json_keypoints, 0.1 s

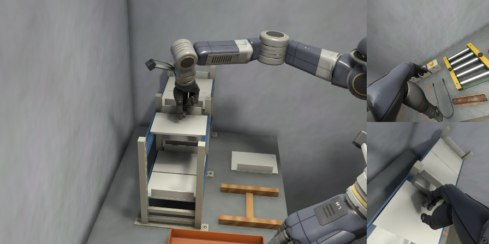R 600 -350 1146, 3 25 -97, -14 -96 -25, 13, tips 15 33 124, 24 61 125, 6 61 125, -10 41 66, -21 39 60. L 434 403 1309, 0 0 -100, -100 0 0, 96, tips 15 12 123, 21 -106 124, 4 -106 125, -13 -107 122, -28 -104 102. Base. Camera 636 831 1812, -3 -86 -51, -100 3 1
{"right": {"points": [595.5, -380.0, 1262.4, 602.0, -333.9, 1150.5, 597.2, -365.6, 1142.1], "thumb": [15.1, 32.6, 124.3], "index": [23.9, 60.8, 125.4], "middle": [6.0, 60.6, 124.9], "ring": [-9.6, 40.6, 66.1], "little": [-21.3, 38.7, 59.7]}, "left": {"points": [434.0, 402.7, 1428.7, 375.8, 402.5, 1308.9, 491.8, 402.5, 1308.6], "thumb": [15.1, 12.0, 123.1], "index": [21.1, -105.7, 124.2], "middle": [4.0, -106.2, 125.3], "ring": [-12.5, -106.9, 121.5], "little": [-28.1, -104.4, 102.2]}, "base": [0.0, 0.0, 0.000]}

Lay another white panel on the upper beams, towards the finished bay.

{"right": {"points": [594.1, -393.6, 1261.8, 600.7, -346.9, 1150.2, 595.7, -379.2, 1141.5], "thumb": [15.3, 32.4, 124.3], "index": [23.7, 60.4, 125.4], "middle": [6.0, 61.7, 125.2], "ring": [-9.7, 40.6, 66.2], "little": [-20.7, 38.8, 59.1]}, "left": {"points": [434.5, 402.4, 1428.7, 376.3, 402.2, 1308.8, 492.3, 402.2, 1308.6]}}
